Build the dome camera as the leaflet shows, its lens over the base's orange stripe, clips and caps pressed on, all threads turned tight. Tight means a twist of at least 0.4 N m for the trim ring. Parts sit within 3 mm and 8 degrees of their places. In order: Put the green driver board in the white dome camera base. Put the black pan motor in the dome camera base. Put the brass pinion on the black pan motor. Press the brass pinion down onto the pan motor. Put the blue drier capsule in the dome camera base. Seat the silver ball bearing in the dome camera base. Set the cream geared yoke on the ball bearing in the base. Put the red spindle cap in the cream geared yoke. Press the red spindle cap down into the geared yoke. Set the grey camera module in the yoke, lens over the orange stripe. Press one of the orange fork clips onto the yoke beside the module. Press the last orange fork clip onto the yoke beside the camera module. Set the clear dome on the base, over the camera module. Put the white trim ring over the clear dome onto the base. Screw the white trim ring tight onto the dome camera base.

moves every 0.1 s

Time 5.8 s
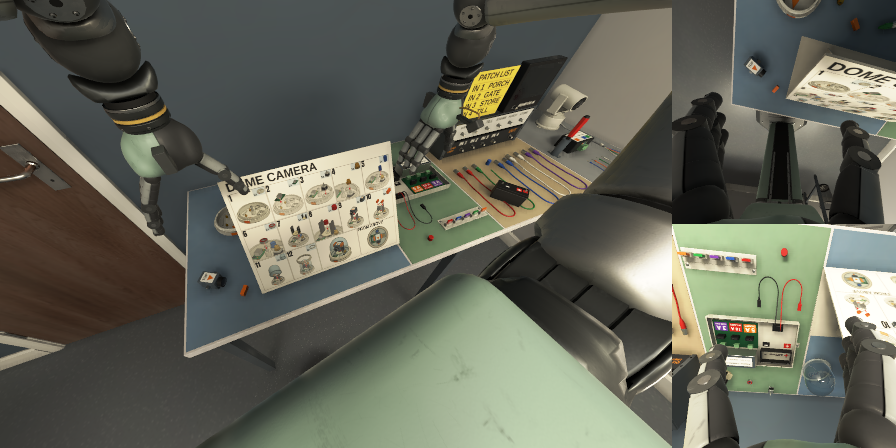C552 R557587376499600499415499448126t500425645i523574647m500574647r477574647e593498312 L436575320500600499586501551126t500576645i523426647m500426647r477426647e405490251

R500499498 L500499498
Ri500503499r500503499
Ri500511495r500511495
Ri500517491r500517491
Ri500519489r500519489
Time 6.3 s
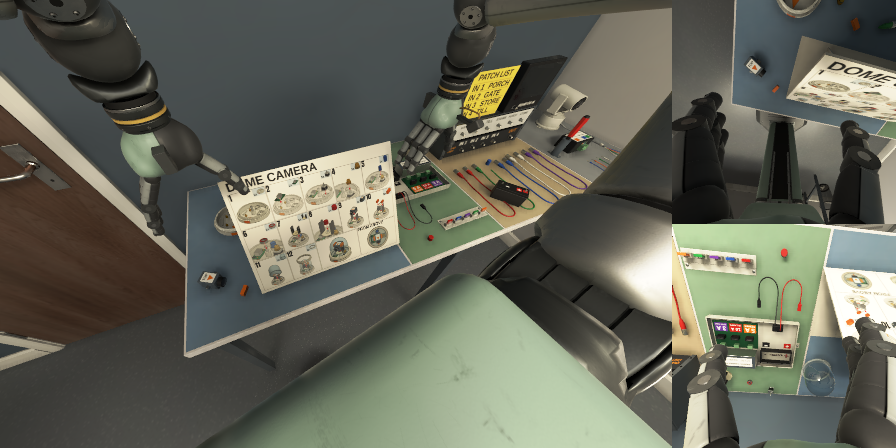C552 R557587376499600499415499448126t500425645i523585641m500574647r477585641e593498312 L436575320500600499586501551126t500576645i523426647m500426647r477426647e405490251

Ri500514491r500514491
Ri500512491r500512491
Ri500509493r500509493
hold
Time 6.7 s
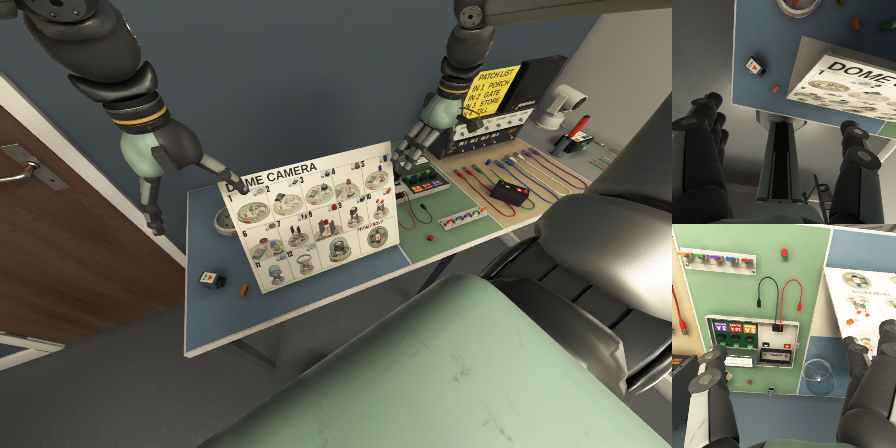C552 R557587376499600499415499448126t500424645i523600631m500574647r477600631e593498312 L436575320500600499586501551126t500576645i523426647m500426647r477426647e405490251

Ri500504497r500504497
hold
L499497499
Re499498504 L499494499e501496502
Re500496505 L500492498e500492502
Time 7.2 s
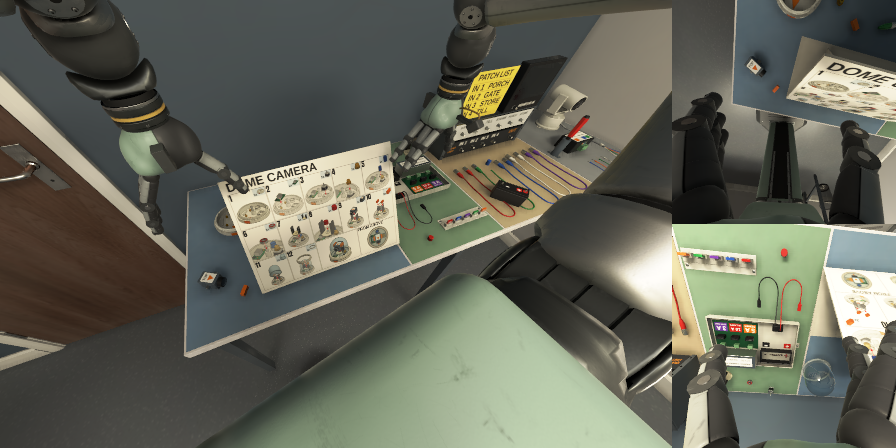C552 R557588376499600499415499448126t500424645i523603629m500574647r477603629e594498312 L436575320500600499586501551126t500576645i523426647m500426647r477426647e405490251

R499500499e501494505 L500490498e500490502
R500501498e501494506 L500489498e500490502
Re501493506 L499487498e501488502
Re501492506 L499485498e501486502
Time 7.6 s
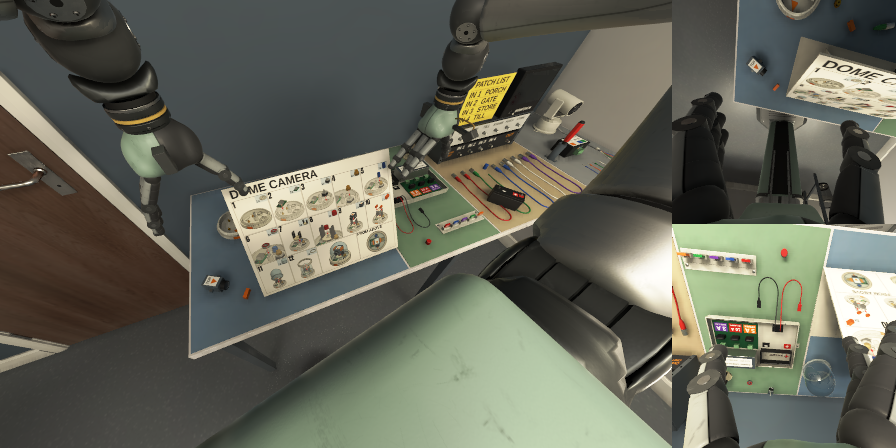C552 R557594376499600499415499448126t500424645i523603629m500574647r477603629e595501314 L436575320500600499586501551126t500576645i523426647m500426647r477426647e405490251

Re501492507 L500482498e501484502
Re502491508 L500481499e501482502
Re501490508 L500480499e501481502
Re500490508 L500479498e501481502
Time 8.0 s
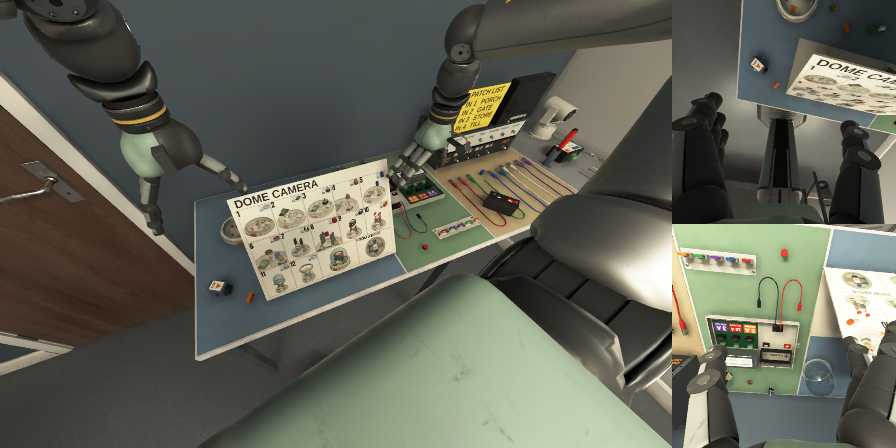C552 R557602376499600499415499448126t500424645i523603629m500574647r477603629e596505317 L436575320500600499586501551126t500576645i523426647m500426647r477426647e405490251

Re500490508 L500478498e502480501
Re500490508 L499478498e502480501
R500499499e500490508 L499478498e502480501
Re499490508 L500478498e502480501
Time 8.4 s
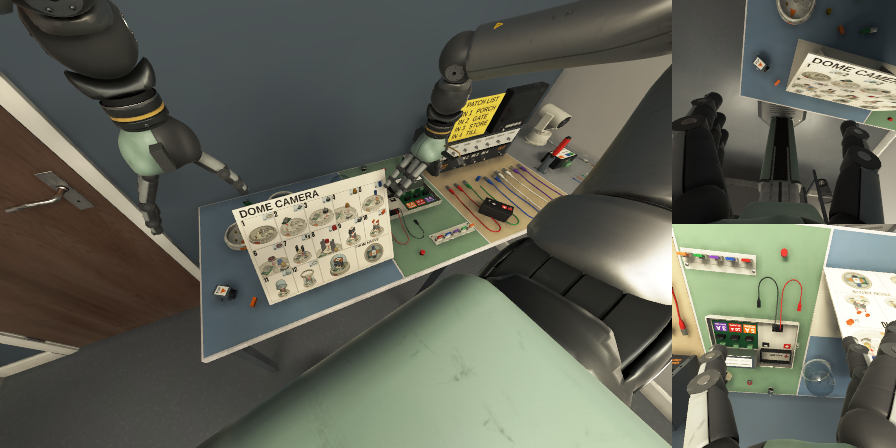C552 R557610376499600499415499448126t500424645i523603629m500574647r477603629e596509319 L436574320500600499586501551126t500576645i523426647m500426647r477426647e405490251

Re499489508 L500477499e502480502
R500499498e499489508 L500478499e501480502
Re499489508 L499480498e501481502
Re498490508 L499481498e501481502
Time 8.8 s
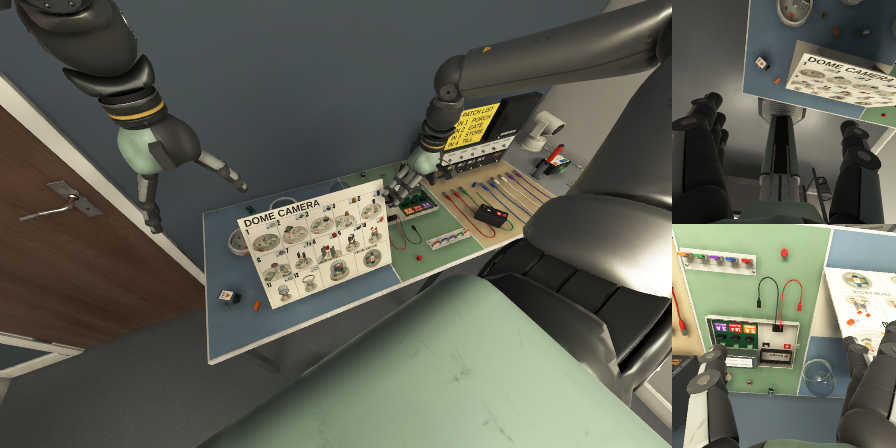C552 R556619376499600499414499448126t500424645i523603629m500574647r477603629e597513322 L436574320500600499586501551126t500576645i523426647m500426647r477426647e405490250

Re498489508 L499482498e500482502
Re497489508 L500483498e500483503
Re497490508 L500484498e500484503
Re498493507 L500487498e500487503
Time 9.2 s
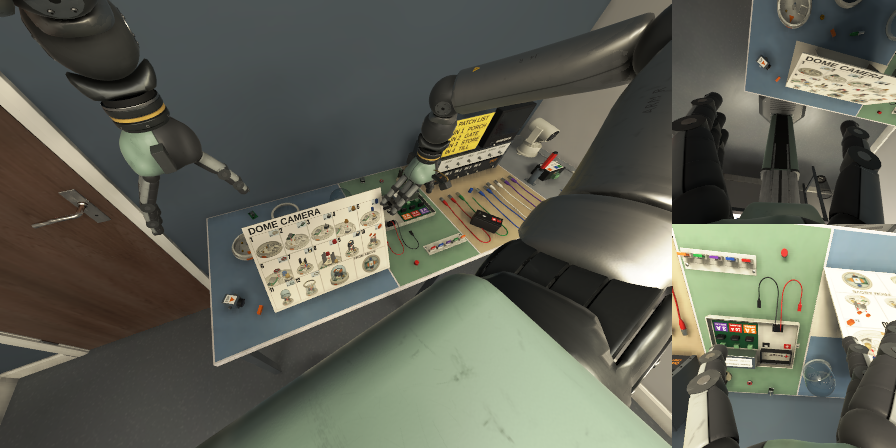C552 R556628376499600499415499448126t500424645i523603629m500574647r477603629e596516325 L436575320500600499586501551126t500576645i523426647m500426647r477426647e405490251

R500498498e498495505 L500489498e501490502
Re498496504 L499491498e501493502
L499493498e502494502
L500495498
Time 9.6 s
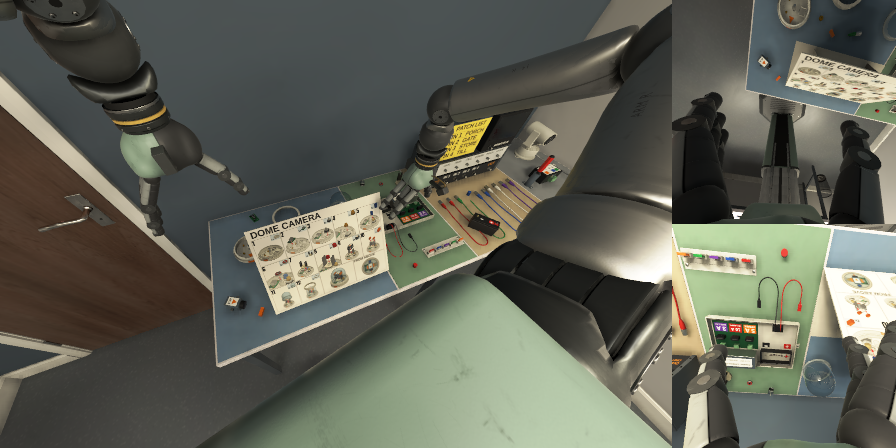C552 R556632376499600499414499448126t500424645i523603629m500574647r477603629e596518326 L436575320500600499586501551126t500576645i523426647m500426647r477426647e405491251

L500498498
hold
hold
R499485498t500502500m500498500 L489499485
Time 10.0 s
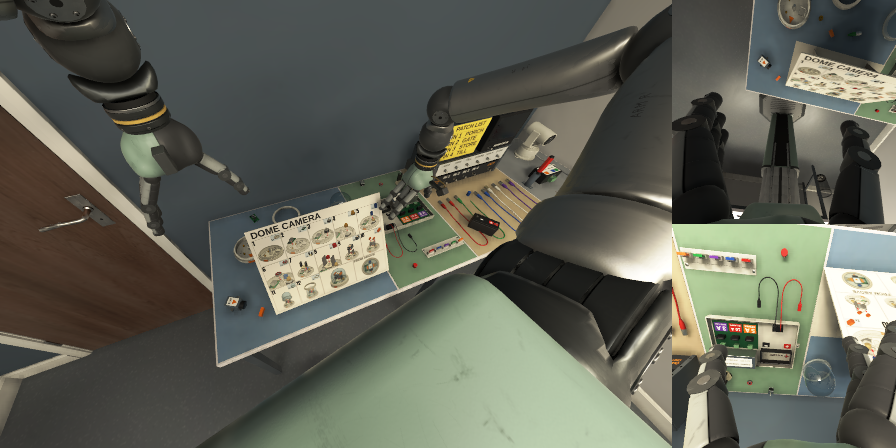C552 R556632376499600499414499448126t500425645i523603629m500574647r477603629e596519326 L436575319499600499586501551126t500576645i523426647m500426647r477426647e405490251

R497471497t500505500m500495500 L478499471
R491461494t500509500m500492500 L470498461
R486457492t500510500m500490500 L467499457e478493460
R484457492t500510500m500489500 L467500457e482492458
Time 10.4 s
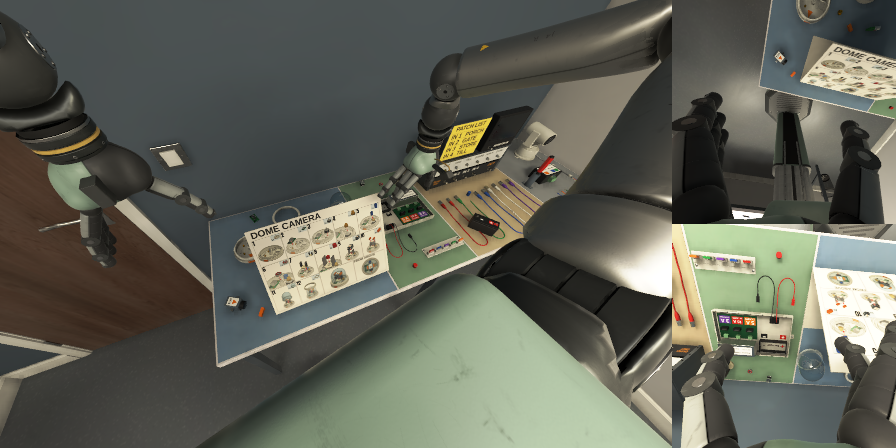C552 R553615374499600500415499448112t500434645i523603629m500564647r477603629e597512322 L423575303500600500586500551126t500576645i523426647m500426647r477426647e394489236

R485460493t500509500m500489500 L468499458e480499459
R486466494t500507499m500489499 L468499459e478504459
R489473495t500506499m500489499 L468499459
R494484497t500506500m500489500 L468499458
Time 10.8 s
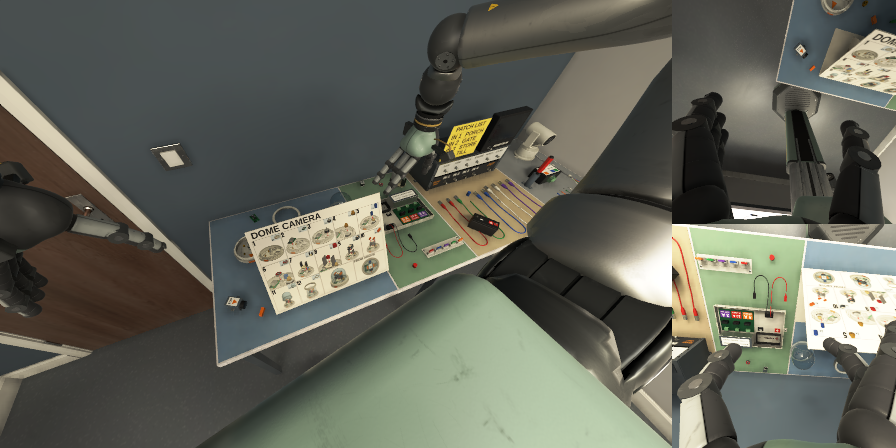C552 R547602373499600500415499448090t500442645i523603629m500550646r477603629e594504319 L409575286500600499586500551126t500576645i523426647m500426647r477426647e384490217

Rt500507500m500489500 L467500457
Rt500508500m500489500 L467500457
R500499498t500509500m500488500 L468499459e489514459
Rt500509500m500488500 L472499464e493513465
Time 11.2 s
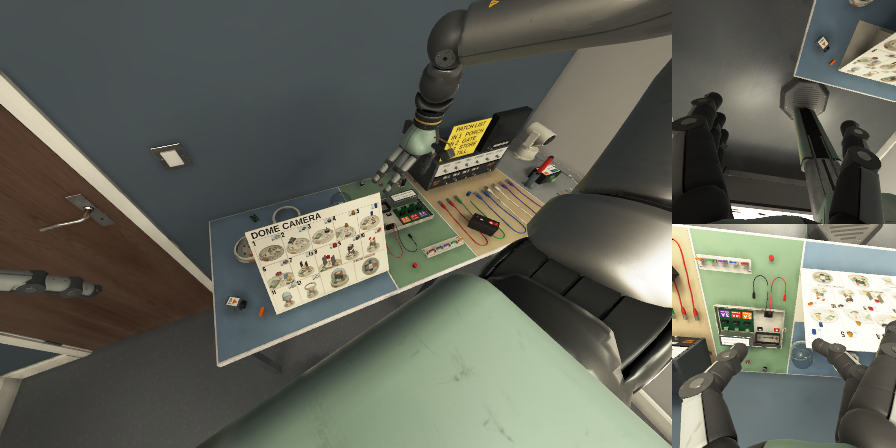C552 R547601373499600499415499448070t500450645i523603629m500538646r477603629e594504319 L395575268500600500586500551126t500576645i523426647m500426647r477426647e377497197

Rt500509500m500488500 L479500471e494512474
Rt500509500m500489500 L488500484e497506487
Rt500509500m500495500 L496499495
Rt500509500m500495500
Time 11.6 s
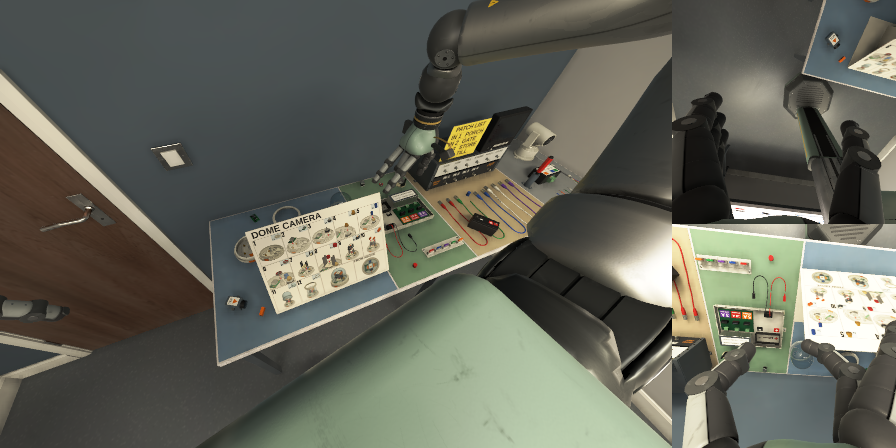C552 R547601373499600499415499448050t500459645i523603629m500527646r477603629e594504319 L390575262500600499586500551126t500576645i523426647m500426647r477426647e376501190

Rt500510500
Rt500511499m500498500
Rt500503499m500495499
R500498497t500515496i500496503m500477492r500496503 L500499497
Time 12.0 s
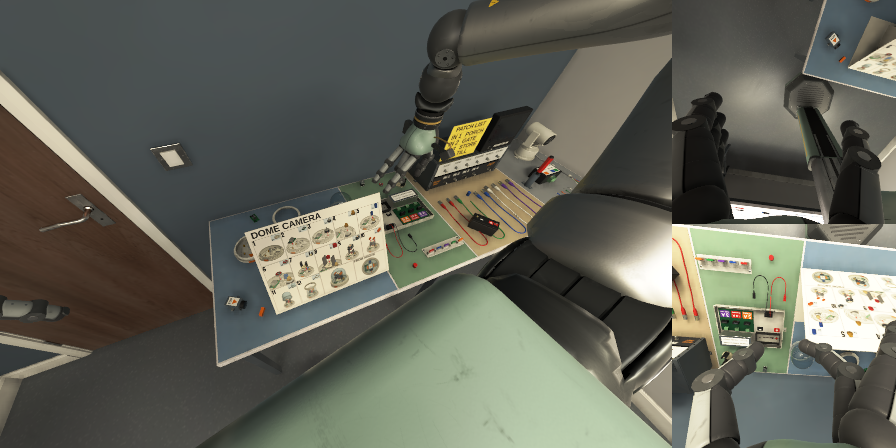C552 R547601373499600499415499448037t500468645i523603629m500523646r477603629e593504319 L390575262500600499586501551126t500576645i523426647m500426647r477426647e376500190

R500497497t500502500i500500499m500501500r500500499 L500498497
Rt500504501i500501499r500501499
Rm500512504 L501499498
Rt500501501
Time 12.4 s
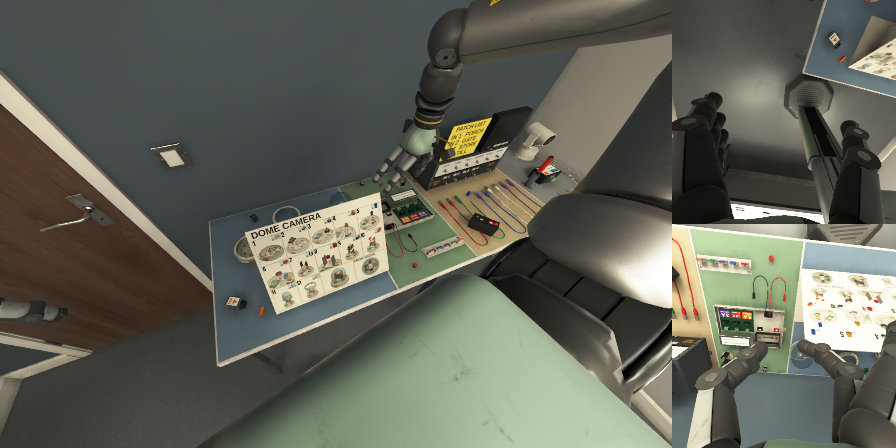C552 R547601372499600499415499448033t500473645i523603629m500524647r477603629e594504318 L390575262500600499586501551126t500576645i523426647m500426647r477426647e376500189

hold
Rm500501500 B500499501
B501497508
B503492520
B505486533
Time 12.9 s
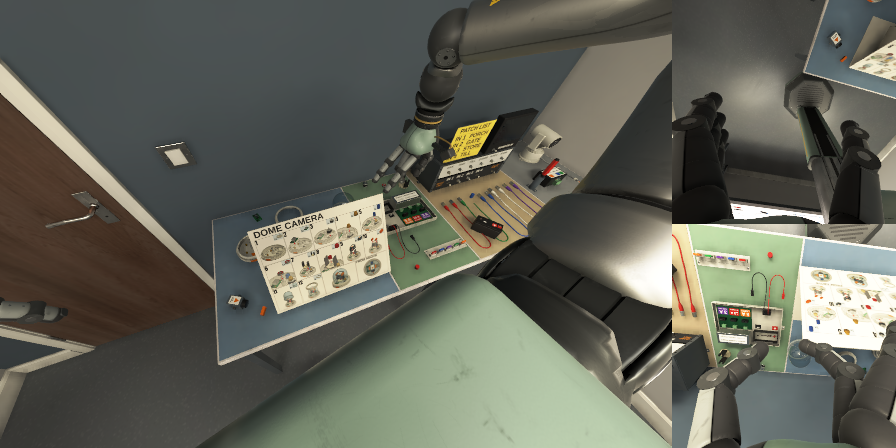C552 R547601372499600499415499448034t500473645i523603629m500525647r477603629e594504319 L390575262500600499586501551126t500576645i523426647m500426647r477426647e376500190

B507481545
B509478554
B510475562
B511472569
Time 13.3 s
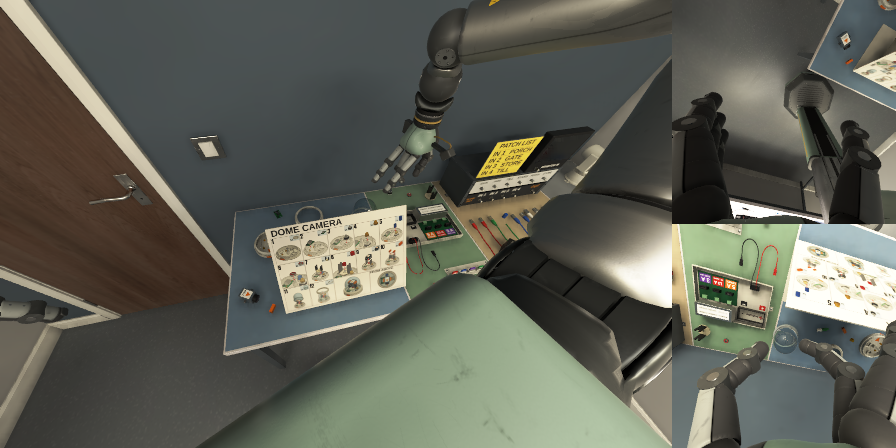C552 R547601373499600499415499448034t500473645i523603629m500525647r477603629e592504322 L390575262500600499586501551126t500576645i523426647m500426647r477426647e378500188

B512470572
R500499498 B512470575
B512470576
B512471572
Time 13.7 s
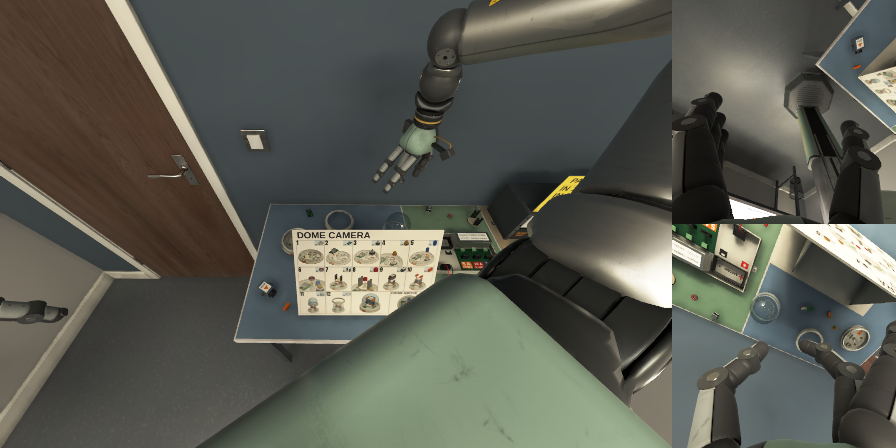C552 R547601372499600499415499448034t500473645i523603629m500525647r477603629e593504318 L390575262500600499586501551126t500576645i523426647m500426647r477426647e376500189

B512472567
B510475562
B508478554
B507482545
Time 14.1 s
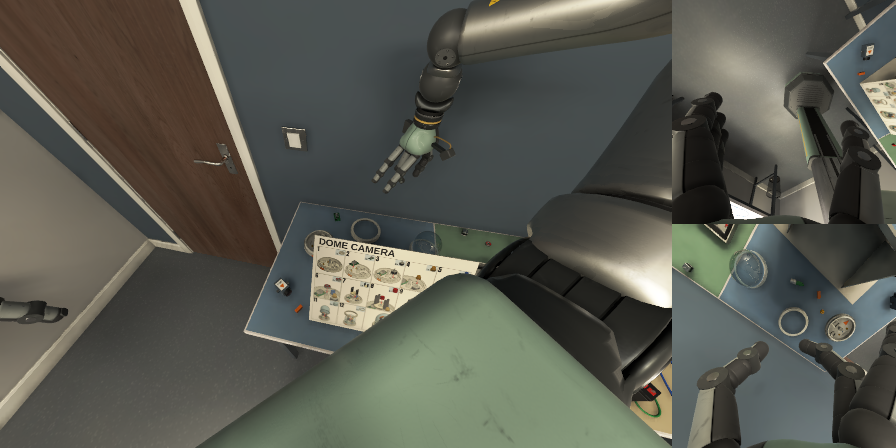C552 R547601372499600499415499448034t500473645i523603629m500525647r477603629e593503318 L390575262500600499586501551126t500576645i523426647m500426647r477426647e376500189

B505487533
B503492520
hold
hold
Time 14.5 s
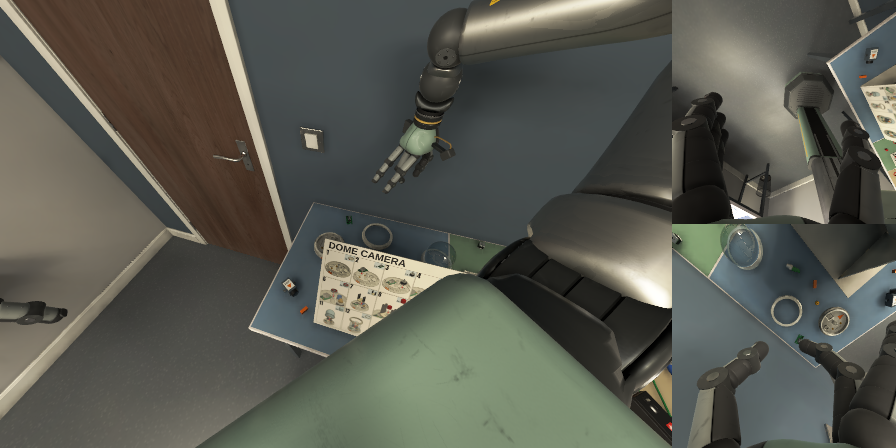C552 R547601372499600499415499448034t500473645i523603629m500525647r477603629e593503318 L390575262500600499586501551126t500576645i523426647m500426647r477426647e376501189

hold
hold
hold
hold
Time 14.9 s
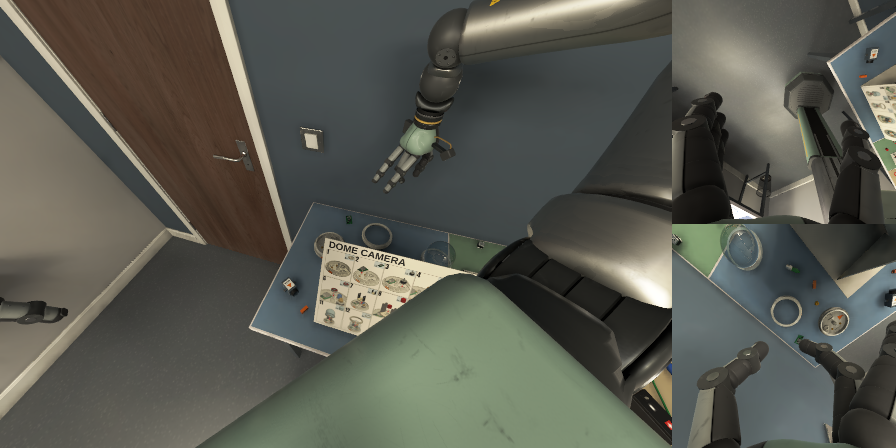C552 R547601372499600499415499448034t500473645i523603629m500525647r477603629e594504319 L390575262500600499586501551126t500576645i523426647m500426647r477426647e376500190

hold
R502499499
R505500499
R509501501501502501500
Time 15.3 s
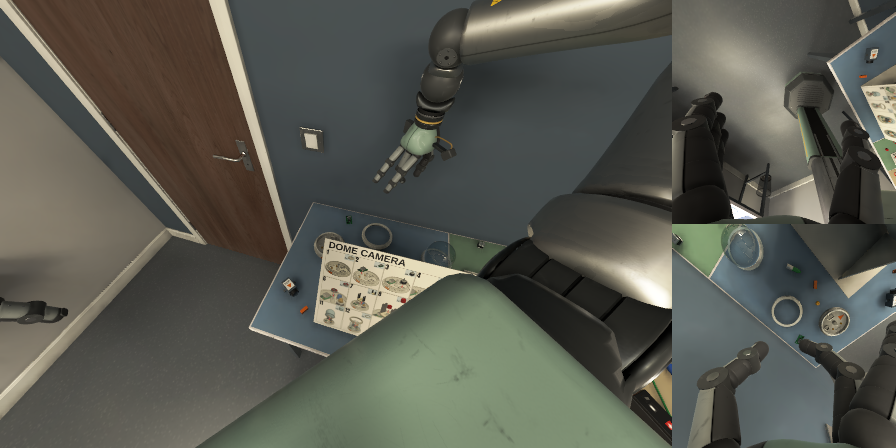C552 R548601372499600499415499448034t500473645i523603629m500525647r477603629e594504318 L390575262500600499586501551126t500576645i523426647m500426647r477426647e376500189

R514502502501503502500
R519504503501503502500
R523507503501503502500
R525510503501503502500
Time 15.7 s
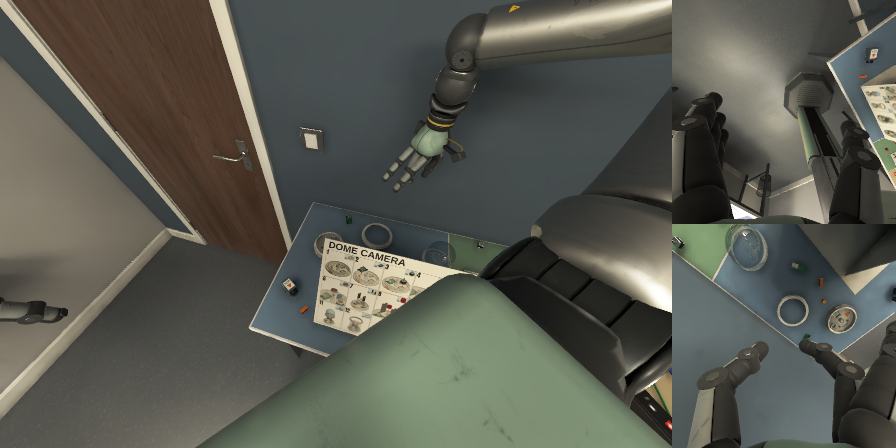C552 R555603374496600501412497452034t500473645i523603629m500525647r477603629e600508316 L390575262500600499586501551126t500576645i523426647m500426647r477426647e376500189

R527513502501503502500
R528517500501503503500
R527522498501503503500e522526493
R525527496500502503500e521531495
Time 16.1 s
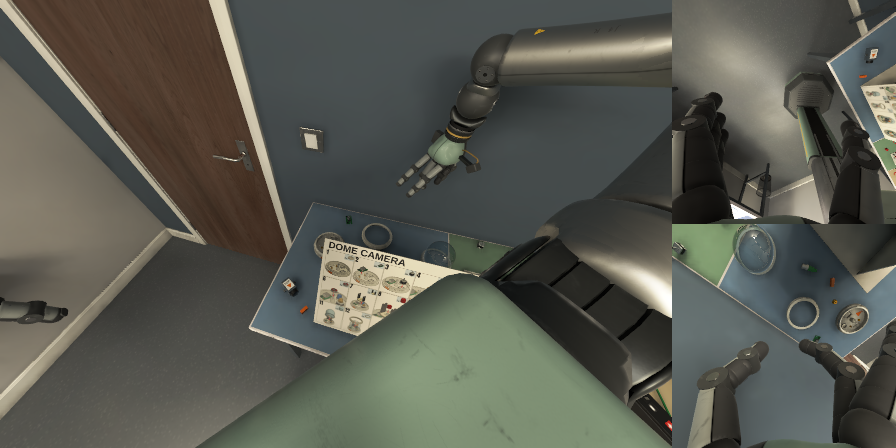C552 R567611375491600502410493456034t500473645i523603629m500525647r477603629e609517312 L390575262500600499586501551126t500576645i523426647m500426647r477426647e376501189

R522532494499501504500e518533496
R517537492498500504500e515535498
R510541491498498503500e512539501
R503545489497496503500e509543504
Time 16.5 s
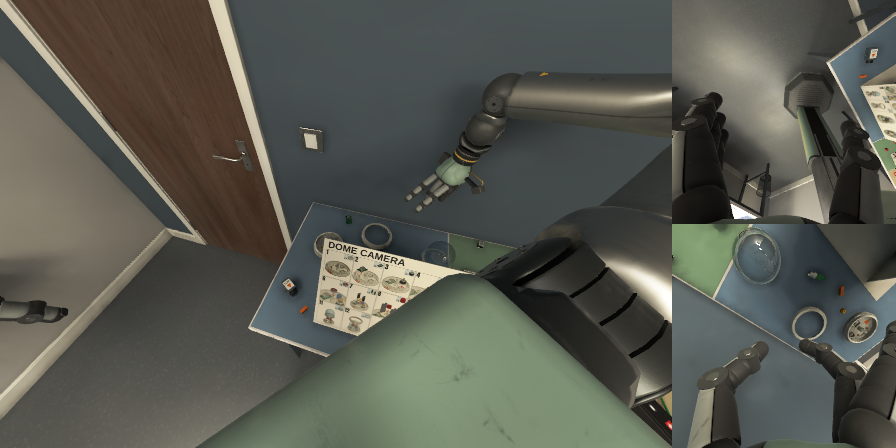C552 R574628373485599499411487456034t500473645i523603629m500525647r477603629e616532311 L390575262500600499586501551126t500576645i523426647m500426647r477426647e375500190

R495546488497494503500e504543507
R488546488497491502500e500543510
R481546488497489502500e495542514
R475545488497487501500e490542517
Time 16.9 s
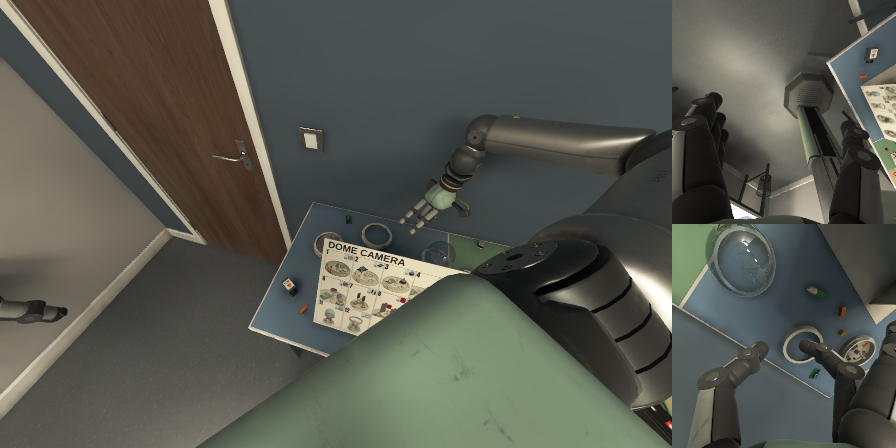C552 R569648368481598492418480446034t500473645i523603629m500525647r477603629e616550314 L390575262500600499586501551126t500576645i523426647m500426647r477426647e376500190

R471541488497486500500e485538520
R467537490498484500500e480533522
R464532494499481499500e475529524
R466527495500480497500e472524525
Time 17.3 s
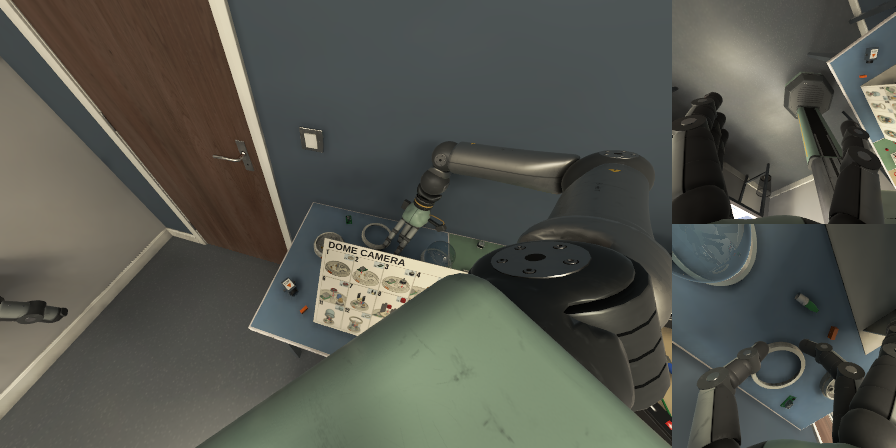C552 R555665365485598485434478428034t500473645i523603629m500525647r477603629e608565323 L390575262500600499586501551126t500576645i523426647m500426647r477426647e376500189

R468522498501480496500e470517525
R470516501502479496500e468512525
R473511504503479495500e467507524
R477508507503480494500e466504523
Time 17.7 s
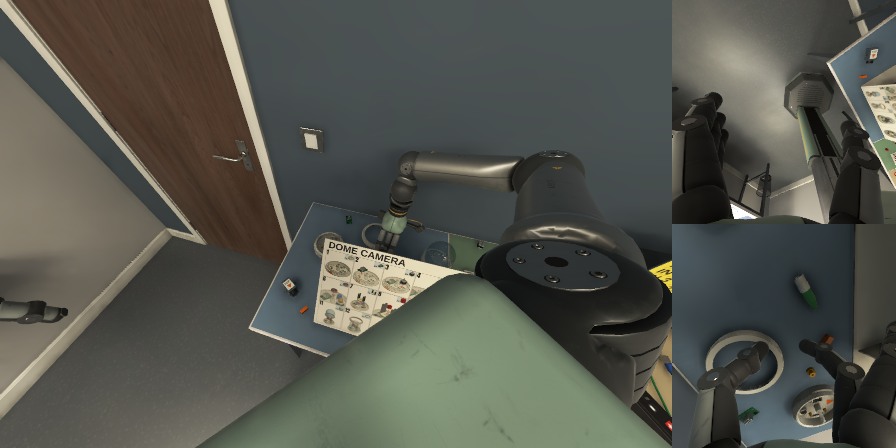C552 R542674365496599484459484410034t500473645i523603629m500525647r477603629e595571334 L390575262500600499586501551126t500576645i523426647m500426647r477426647e376500189

R481503511504481493500e467501521
R483499513505482493500e469496519
R487497515505483493500e471493517
R490495516505485493500e472493515
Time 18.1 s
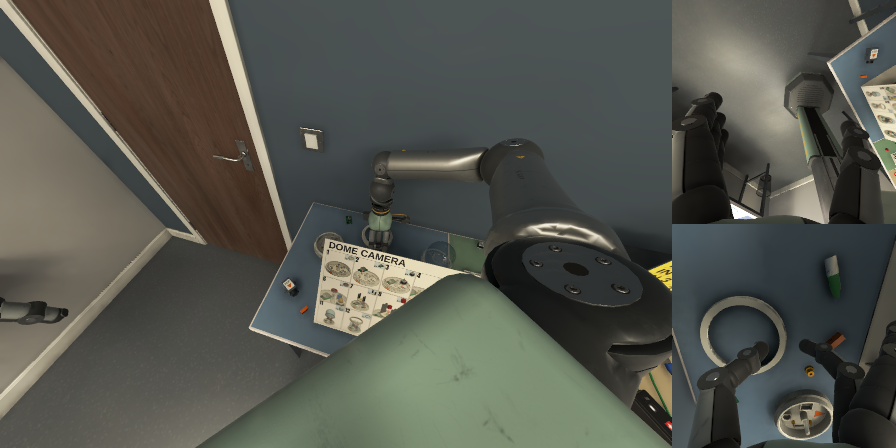C552 R536674372510599491485493401034t500473645i523603629m500525647r477603629e582569342 L390575262500600499586501551126t500576645i523426647m500426647r477426647e376500189

R492493515505487493500e474492513
R493491515505488494500e479490510
R495491513504490494500e482490508
R497492511504493495500e485494506
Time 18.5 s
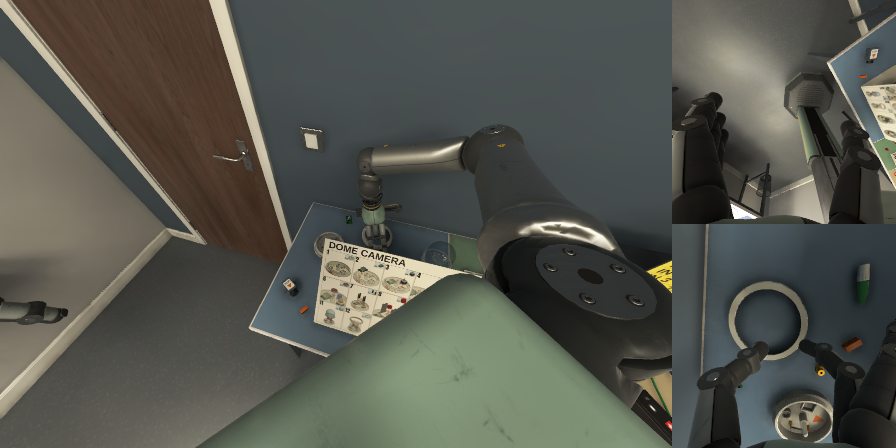C552 R533671379520598501503500400034t500473645i523603629m500525647r477603629e573565346 L390575262500600499586501551126t500576645i523426647m500426647r477426647e376500189

R498494508503495497500e489497504
R499496505502496498500e492496503
hold
hold
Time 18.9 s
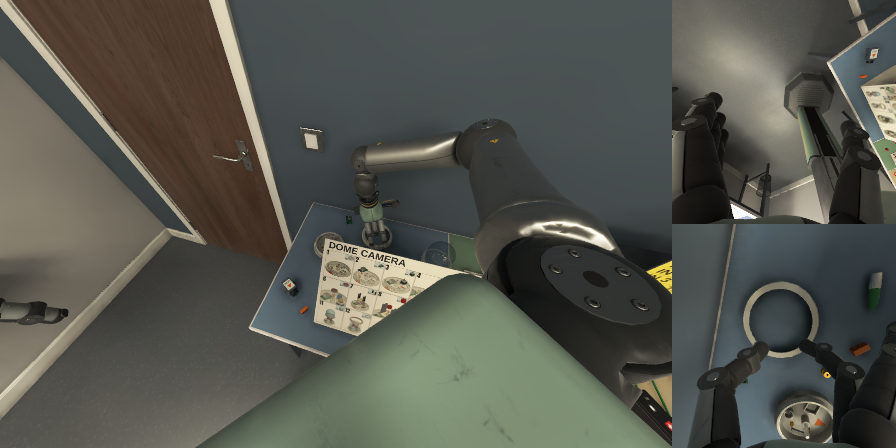C552 R532670381524597505508503400034t500473645i523603629m500525647r477603629e571563347 L390575262500600499586501551126t500576645i523426647m500426647r477426647e376501189

hold
hold
hold
R500499500
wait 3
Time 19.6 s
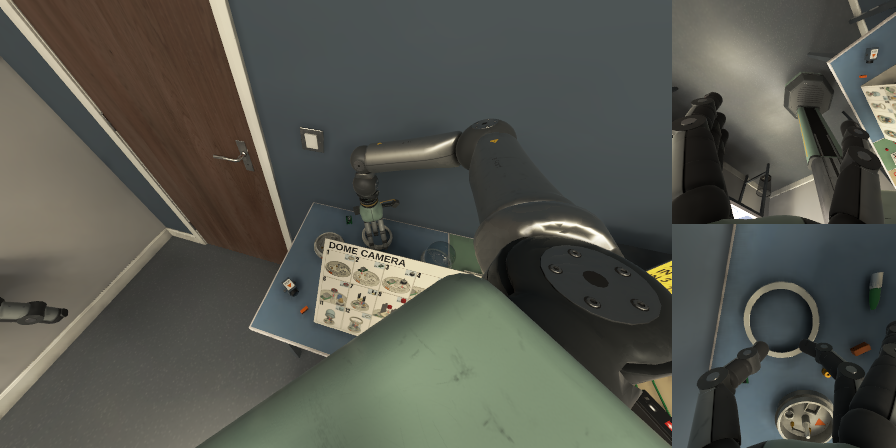C552 R532670382524597505508503400034t500473645i523603629m500525647r477603629e571563347 L390575262500600499586501551126t500576645i523426647m500426647r477426647e376501189

R488498508e481496506
R474497517e464495510
R464496523
R461496526
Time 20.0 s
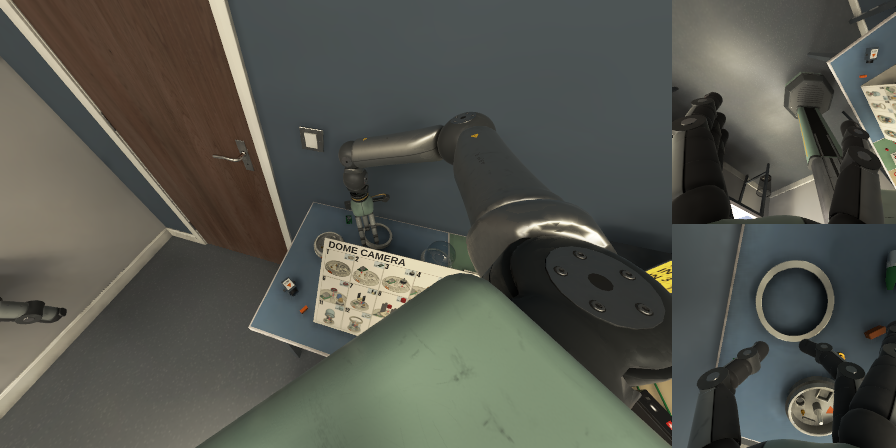C552 R525669387524597505508503400034t500473645i523603629m500525647r477603629e558562351 L390574262500600499586501551126t500576645i523426647m500426647r477426647e376500189

R459495527
R461496526e440504500
R468501521501500500500e444505496
R476504516e453508493
